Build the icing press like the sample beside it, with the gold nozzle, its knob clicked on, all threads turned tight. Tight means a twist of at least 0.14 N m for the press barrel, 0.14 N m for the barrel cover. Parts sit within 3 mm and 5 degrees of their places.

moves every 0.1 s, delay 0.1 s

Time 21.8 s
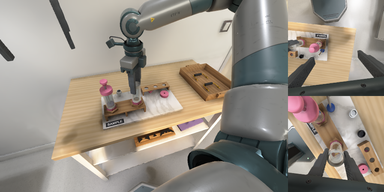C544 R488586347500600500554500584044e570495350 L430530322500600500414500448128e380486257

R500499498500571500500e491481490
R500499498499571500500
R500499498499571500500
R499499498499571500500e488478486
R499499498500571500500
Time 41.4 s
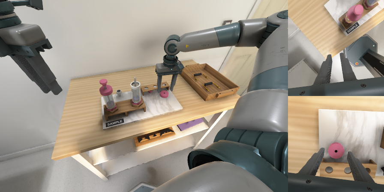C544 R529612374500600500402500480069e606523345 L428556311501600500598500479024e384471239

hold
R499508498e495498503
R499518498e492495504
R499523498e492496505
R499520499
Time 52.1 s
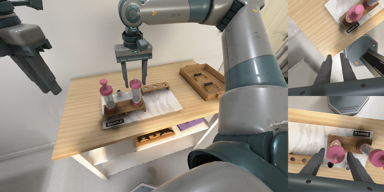C544 R487579347500600500404500472067e572512358 L428556311500600500598500479024e384471239

hold
hold
R500499498500501500497
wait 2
R500499499500512500500
R500499499500534500500
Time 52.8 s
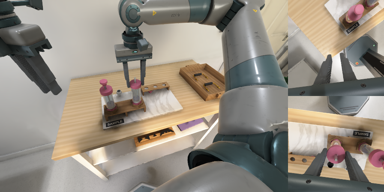C544 R487579347500600500404500472053e572512358 L428556311500600500598500479024e384471239

R500499499500555499500
R500499498500566499500
R500499498500570499500e497481492
R500499498500571500500
R500499499500571500500e498485493
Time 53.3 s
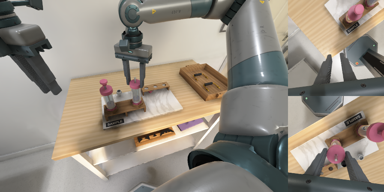C544 R487579347500600500414500552053e572504354 L428556311500600500598500479024e384471239

R500499499500571500500
R500499499500571500500e496484493
R500499498500571500500
R500499498499571500500e496484492
R500499498499571500500
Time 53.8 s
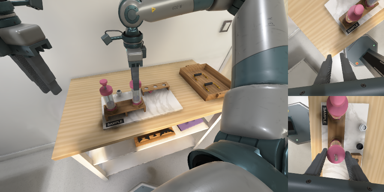C544 R487579347500600501502499600053e571496350 L428556311500600500598500479024e384471239

R500499498499571500500e495482490
R500499498500571500500
R500499498500571500500e493481488
R500499498500570500500
R499499498500570501500
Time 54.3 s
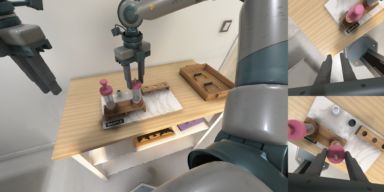C544 R488579347500600500582500558053e570489346 L428556311500600500598500479024e384471239

R499499499500571501500e490477485
R499499499500571501500
R499499499500571500500e488478484
R500499499500558500500
R500499499500536500500
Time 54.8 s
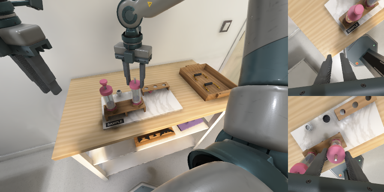C544 R487579347500600500591500459053e566479339 L428556311500600500598500479024e384471239

hold
hold
hold
hold
R500499499500500500513
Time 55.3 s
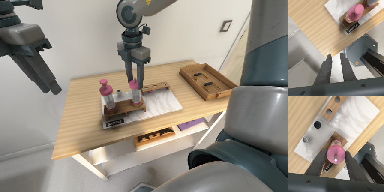C544 R488579347500600500574500432053e564476336 L428556311500600500598500479024e384471239

hold
hold
R500499498
R500499498500496500500e502507507
R500499498500477500500e507517515
R500499499500455500500
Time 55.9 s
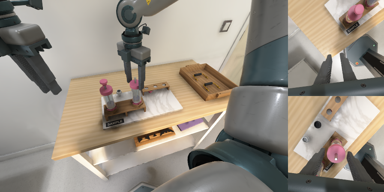C544 R487579347500600500578500438066e565478338 L428556311500600500598500479024e384471239

R501500499500438500500e511528522
R501499500501431500500
R500499499501430500500e508528519
R500499498500429500500
R500500498500429500500
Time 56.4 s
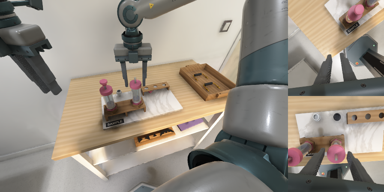C544 R487579347500600500596500529066e570489346 L428556311500600500598500479024e384471239

R500499499500429500500e504524515
R500499499500430500500
R500499499500430500500e502523514
R500499499500430500500
R500499499500429500500e501521512
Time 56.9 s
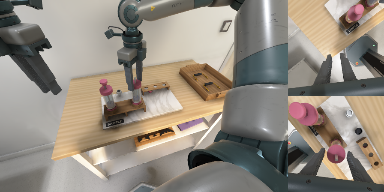C544 R487579347500600500523500597066e571498351 L428555311500600500598500479024e384471239

R500499498500429500500
R500500498500429500500e500520511
R500500498500429500500
R500500498500429500500e499519510
R500499499500429500500
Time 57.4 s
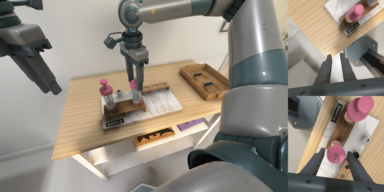C544 R487579347500600500435500576066e572504354 L428556311500600500598500479024e384471239

R500499499500430500500e499518508
R500499499501430500500
R500499498501433500500e498516507
R500499498500452500500
hold
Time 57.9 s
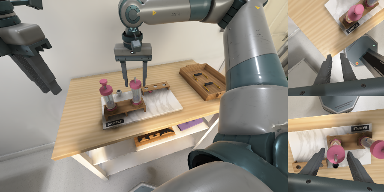C544 R487579347500600500401500485066e572510357 L428556311500600500598500479024e384471239

R500499499500492500500
R500499499501498500485
hold
hold
R500499499500500500496
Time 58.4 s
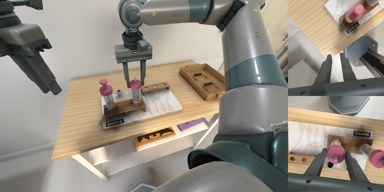C544 R488579347500600500404500472054e572512358 L428556311500600500598500479024e384471239

R500499499500504500500
R500499499500524500500
R500499498500546500500
R500499498500562500500
R500499498500568500500e498483493
R500499498500570500500
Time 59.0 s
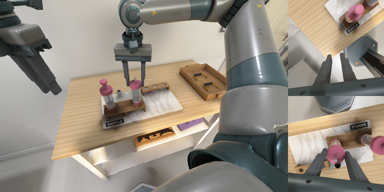C544 R488579347500600501403499523054e572506355 L428556311500600500598500479024e384471239

R500499499499571500500e497485493
R500499499499571500500
R500499499499571500500e497485493
R500499498500571500500
R500499498500571500500e495483492
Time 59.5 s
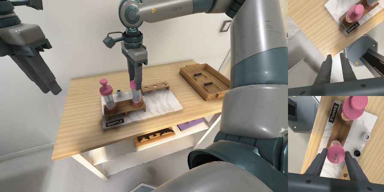C544 R487579347500600500471500596054e572499352 L428556311500600500598500479024e384471239

R500499498500571500500
R500499498499571500500e495483491
R500499498499571500500
R500499498499571500500e494481489
R499499498500571501500
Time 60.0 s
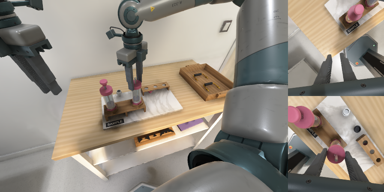C544 R488580347500600500568499573054e570490347 L428556311500600500598500479024e384471239

R499499498500570501500e492480487
R499499498500570501500
R499499498500571501500e490478484
R499499499500571501500
R499499499500568500500e488480485
